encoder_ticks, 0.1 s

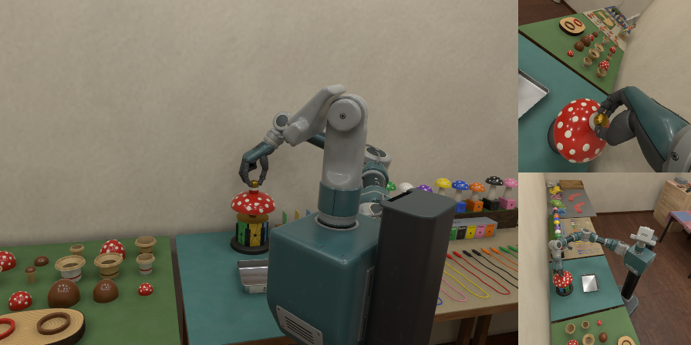R joints 110 60 -95 71 122 -79 -47, 591 -320 237, 0 -1 -100, 52 85 -1, 21, tips 16 27 124, 24 63 125, 6 63 125, -10 43 56, -22 42 51. Torso joints 593. Base. Camera -314 581 653, 67 -68 -29, -70 -71 5
3297,2732,964,2855,3431,1153,1513,21,16,27,124,24,63,125,6,63,125,-10,43,56,-22,42,51,593,0,0,2048

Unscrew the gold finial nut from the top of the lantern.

3249,2626,1011,2658,3508,940,1183,7,17,45,119,22,52,122,6,52,121,-10,42,56,-22,42,51,593,0,0,2048
